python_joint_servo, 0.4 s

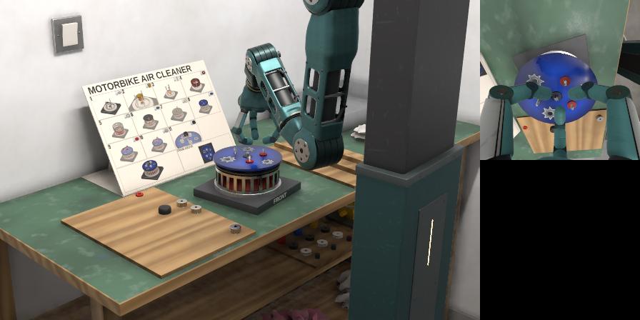R joints 16 -1 134 -15 -95 -162, 368 -114 935, 0 0 -100, -76 65 0, 30, tips 0 -23 136, 20 12 136, -20 12 136. Torso joints 723. Base. Camera -730 1197 1541, 62 -70 -36, -75 -66 0
arm.servo_j([0.281, -0.021, 2.331, -0.270, -1.656, -2.834])
arm.gripper.move(0.030)
arm.move_thumb(0.000, -0.023, 0.136)
arm.move_index(0.020, 0.012, 0.136)
arm.move_middle(-0.020, 0.012, 0.136)
torso.move(0.723)
base.move(0.000, 0.000, 0.000)

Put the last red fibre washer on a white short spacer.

arm.servo_j([0.005, 0.137, 2.212, -0.481, -1.783, -2.609])
arm.gripper.move(0.031)
arm.move_thumb(0.000, -0.024, 0.136)
arm.move_index(0.020, 0.012, 0.137)
arm.move_middle(-0.020, 0.012, 0.137)
